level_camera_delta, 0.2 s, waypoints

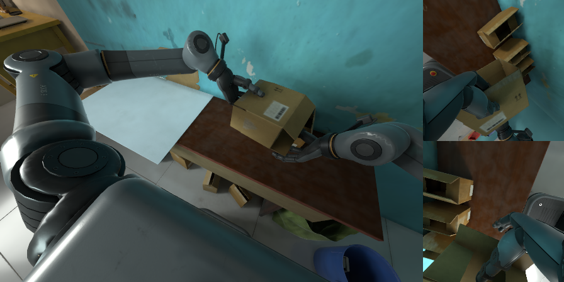R 249 396 287, -57 30 77, 18 95 -24, 96, tips 17 -13 122, 29 105 124, 6 107 125, -18 107 121. L 148 283 365, 90 2 -43, -4 -99 -13, 0, tips 17 -41 123, 24 -54 124, 6 -53 125, -13 -51 121. Camera 1138, 0 82 57, 100 0 0

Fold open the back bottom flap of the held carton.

R501502514494511497500t500500500i500502500m500500500r500499500 L500500500500500500500t505473487i499518492m500507497r500503499
